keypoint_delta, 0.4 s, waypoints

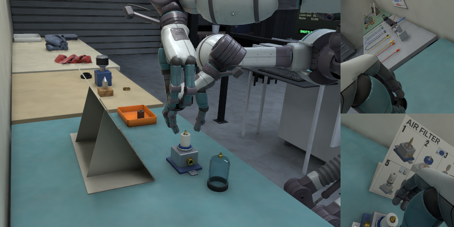R 63 357 878, -1 100 0, -99 -1 -16, 47, tips 21 25 153, 34 92 155, 9 91 155. L 17 212 685, 0 100 0, -38 0 93, 16, tips 21 -40 153, 33 -74 154, 9 -79 153. Camera 1293, 1 34 94, 100 -4 0

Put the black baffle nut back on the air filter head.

R499450560507500500498500500t500500500i500500500m500500500 L510520540506500486495500514t502484495i499509497m500506499
